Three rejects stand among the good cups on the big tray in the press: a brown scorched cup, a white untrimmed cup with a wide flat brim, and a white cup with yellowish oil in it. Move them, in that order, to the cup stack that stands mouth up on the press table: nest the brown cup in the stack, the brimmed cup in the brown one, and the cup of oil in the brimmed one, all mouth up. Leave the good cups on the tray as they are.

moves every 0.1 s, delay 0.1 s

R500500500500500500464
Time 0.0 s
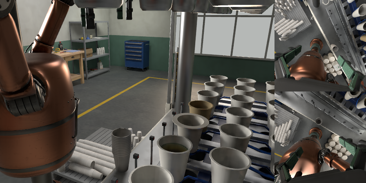C519 R461512445500600500531500405138e419490380 L488507512500600500531500405138e415476550

R500506500500500498500
R501515500501500496500e508512484
R503530498503500491500e512522471
R507544496505500487500e513533459
R513555493506500483500e513542453
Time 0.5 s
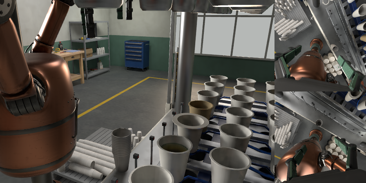C519 R462521445508600502531500405104e422496372 L488507512500600500531500405138e415476550

R520559492507500481500e517550451
R528559490507499480500
R535555489507499480500
R542549487507499480500
R548543485507500482500 L500500501
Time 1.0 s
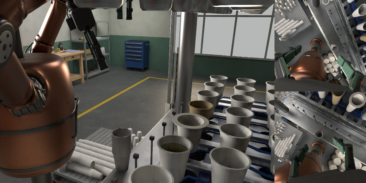C519 R472543441533594510531500405102e428513356 L487507512500600500531500405138e415476550

R544532486505500485500
R533520490503500490500
R523510493502500493500
R517506496501500495500
R515505496501500496500e503515496
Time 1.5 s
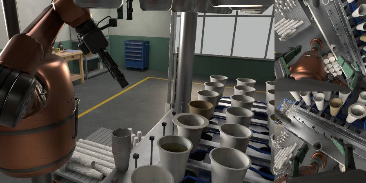C519 R488554435549586517531500405102e440538347 L488507512500600500531500405138e415476550

R515505495501500496500e495510495
R515505494e492506495
R515506494501501496500e488504494
R525506492501500494500e488508493
R540508488502500492500
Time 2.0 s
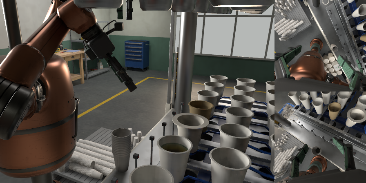C519 R495556433554583518531500405102e437542344 L488507512500600500531500405138e415476550

R555508483503500490500
R563507480504500490500
R566504478503500490500
R566501478503500491500
R565498480503500491500
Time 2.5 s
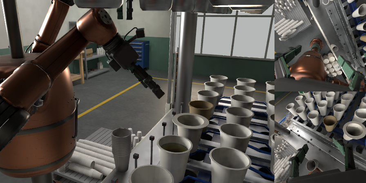C519 R520559425563575521532500405102e436548342 L488507512500600500531500405138e415476550

R564496481503501491500
R558494482502501492500
R548494485501501494500
R534495489501500496500
R520497493
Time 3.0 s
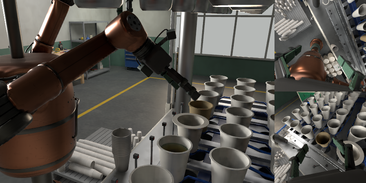C519 R542557417569569523532500405102e437545343 L488507512500600500531500405138e415476550

R509498497
R503498499
hold
hold
hold
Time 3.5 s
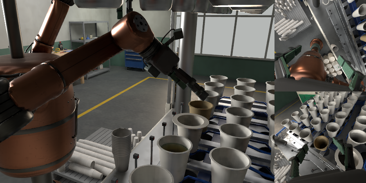C519 R545557416570567523532500405102e438545344 L488507512500600500531500405138e415476550

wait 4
R499499501
hold
hold
hold
R503505503
R508510504
R515519506
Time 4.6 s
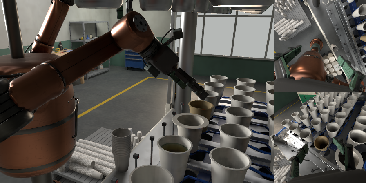C519 R545557417570567523532500405102e438544344 L487507512500600500531500405138e415476550

R518524507
R516524507500500499500
R511521505
R505513503
hold
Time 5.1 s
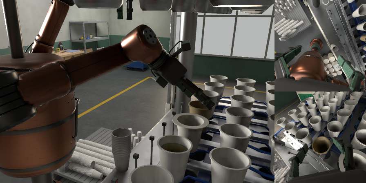C519 R552566419570567523531500405102e439540346 L488507512500600500531500405138e415476550

R500502501
hold
hold
hold
hold
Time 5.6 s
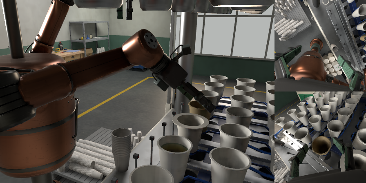C519 R552567419570567523532500405102e439541346 L488507512500600500531500405138e415476550

R499499500500500500468
hold
hold
hold
hold
hold
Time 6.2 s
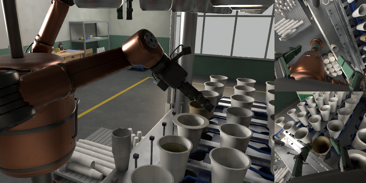C519 R552567419570567523532500405079e439541345 L488507512500600500531500405138e415476550

hold
hold
hold
hold
hold
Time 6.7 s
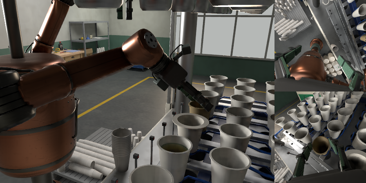C519 R552567419570567523532500405071e439541345 L488507512500600500531500405138e415476550

hold
R500501501
hold
hold
R500501500
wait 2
R500492500
R499483501
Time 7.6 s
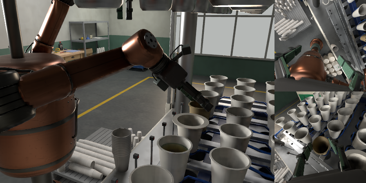C519 R552567419570567523532500405071e439541345 L487507512500600500531500405138e415476550

R495475503500497500500
R487473507500493500500
R477479510500488500500
R469487513500484500500e492518491
R463495516500480500500e491525489
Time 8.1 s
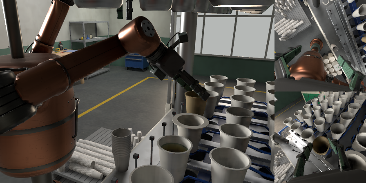C519 R546558422567567531542500409071e438543344 L488507512500600500531500405138e415476550

R460499517500478500500e491526490
R458501519500477500500
R458502519500476500500
R458504519500476501500
R459506518500476501500
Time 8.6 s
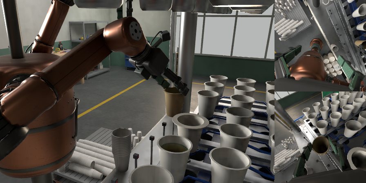C519 R529559429554567551569500427071e435555340 L488507512500600500531500405138e415477550

R459508518500476501500
R460511518500476501500
R461513517500476501500
R463515517500476501500
R464517517500476500500
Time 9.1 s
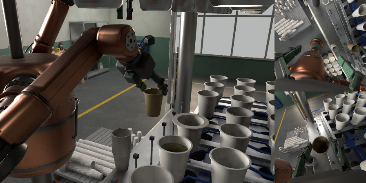C519 R513563437534567566589500454071e434563339 L488507512500600500531500405138e415477550

R464518517500476500500
R465521516500476500500
R466522515500476501500e503508501
R467525515500476501500e503506501
R468526515499477501500e505502501
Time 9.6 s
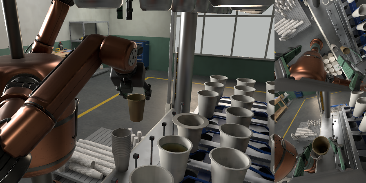C519 R499572443510567574599500487071e435569339 L488507512500600500531500405138e415477550

R469527514500477500500e505503501
R471526513500479500500
R476523511500482500500
R482516508500487500500
R490510504500492500500
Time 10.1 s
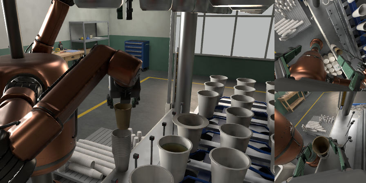C519 R488582449489567573599500516071e437569340 L488507512500600500531500405138e415476550

R495505502
hold
hold
hold
R499508499
R499519498
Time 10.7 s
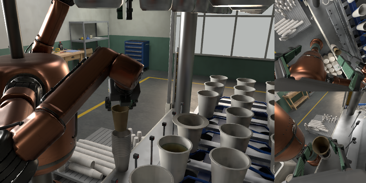C519 R486584449486567573598500519071e438570340 L488507512500600500531500405138e415476550

R499535498
R500547498e488519497
R499550499e487518497
R499545499e490516499
R499534500
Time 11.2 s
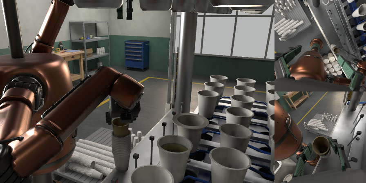C519 R486600448486567573598500519071e434576339 L488507512500600500531500405138e415476550

R499524500
R500512500
hold
hold
hold
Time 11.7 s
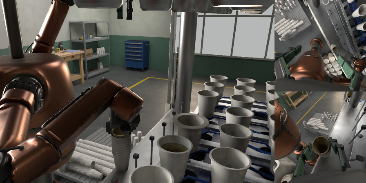C519 R486608448486567573598500519071e432581339 L488507512500600500531500405138e415477550

R499500501499500500518
hold
hold
hold
hold
hold
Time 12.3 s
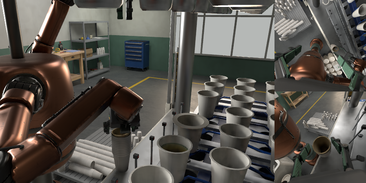C519 R486608448486567573598500519089e432580339 L488507512500600500531500405138e415477550

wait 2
R500491500500500500528
R501481499
R503466497500502500500
R505454494500505500500
R508446491500511500500e496488497
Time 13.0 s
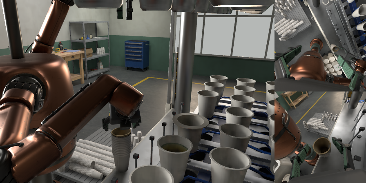C519 R487601447487567573598500518104e433578339 L488507512500600500531500405138e415477550

R511444488500516500500e494490497
R513447487501520500500e491491497
R514452486501522500500
R516456485501523501500
R518459483500523500500
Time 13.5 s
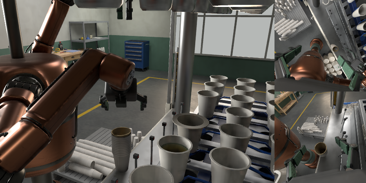C519 R492579442506567574600500492117e430574338 L487507512500600500531500405138e415476550

R519462481500523500500
R520465478500523500500
R521470475500523500500
R523475472500523500500
R525480469500523500500
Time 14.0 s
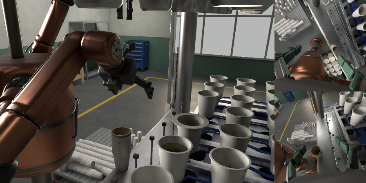C519 R500564433530567568591500460117e428572337 L487507512500600500531500405138e415476550

R527484466500523500500e493496498
R529489462500523499500e489498497
R530494459500523499500
R531498456500524499500
R532501453500524500500
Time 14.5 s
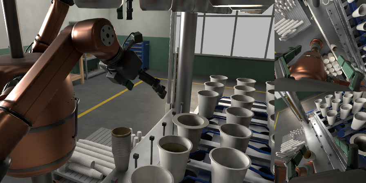C519 R512559417550567554573500432117e425571337 L488507512500600500531500405138e415476550

R533503452500524500500
R534504452500523500500
R533504453499523500500
R530503456499521499500
R525502464499518499500
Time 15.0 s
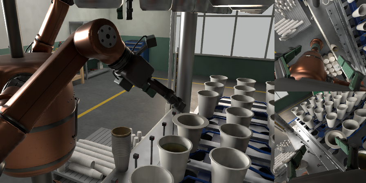C519 R525560397565567535547501412117e423571336 L488507512500600500531500405138e415476550

R518502474499514499500e497493499
R511501485
hold
hold
hold
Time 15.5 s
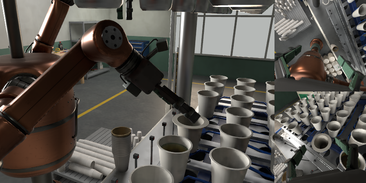C519 R531560388570567524533500406117e422569336 L488507512500600500531500405138e415476550

hold
R504505502
R508510504
R514518506
R518523507
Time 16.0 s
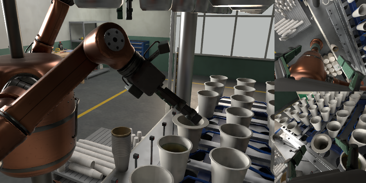C519 R533562388570567524533500406117e422569336 L487507512500600500531500405138e415476550

R516524506
R512521505
R506513503
hold
hold
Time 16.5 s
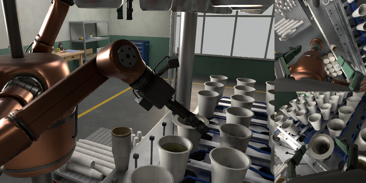C519 R539571390570567524533500406117e423569336 L488507512500600500531500405138e415476550

hold
hold
R499500500500500500470
hold
hold
hold
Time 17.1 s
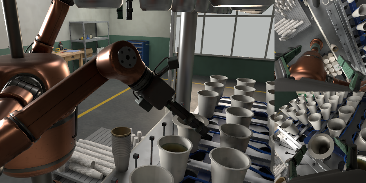C519 R538571390570567524533500406110e423569336 L488507512500600500531500405138e415476550

R500499501
hold
hold
hold
hold
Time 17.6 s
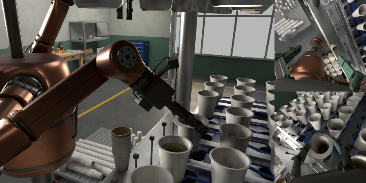C519 R538571390570567524533500406090e423569336 L488507512500600500531500405138e415476550

hold
hold
R500495501
R500491501
hold
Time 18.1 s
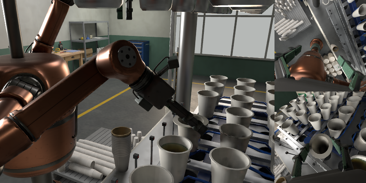C519 R538570390570567524533500406088e423569336 L488507512500600500531500405138e415476550

hold
R499498500
hold
hold
hold
R499491502
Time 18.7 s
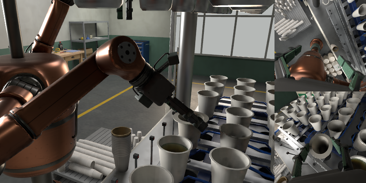C519 R538569390570567524533500406087e424568336 L488507512500600500531500405138e415476550

R497483504500498500500
R491478511500494500500
R483481518500489500500
R475488527500484500500
R469494534500480500500e499506500
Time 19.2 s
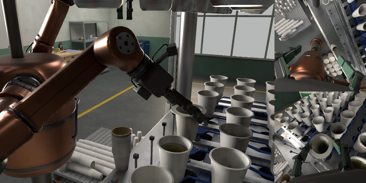C519 R535562394568567530540500408087e425567337 L488507512500600500531500405138e415476550

R465498538500477501500e499507499
R464499540500476500500e500508500
R464502541500475500500e501509500
R465504540500475501500e503508500
R465507539500474501500e504505501
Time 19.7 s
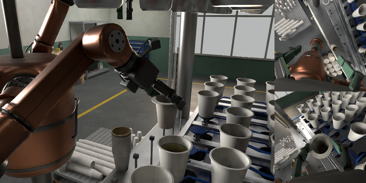C519 R521562410555567549567499426088e425571337 L488507512500600500531500405138e415476550

R466508538500475501500
R466511537501475501500
R467513536501475501500
R468516535500475501500
R469517534500475500500
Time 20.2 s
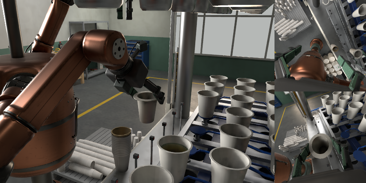C519 R509565424536567564587500451088e427573337 L488507512500600500531500405138e415476550

R470520533500475500500e508499502
R470521533501475500500e508497502
R471524532500475501500
R471526531500475501500
R473527529500476500500
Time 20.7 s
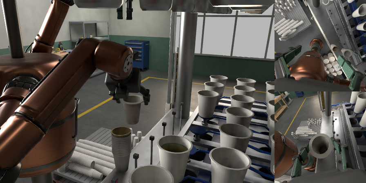C519 R495575440508567573599500489088e432571338 L487507512500600500531500405138e415476550

R475527527501478500500
R480522522501482500500
R485517517500486500500
R490510510500492500500
hold
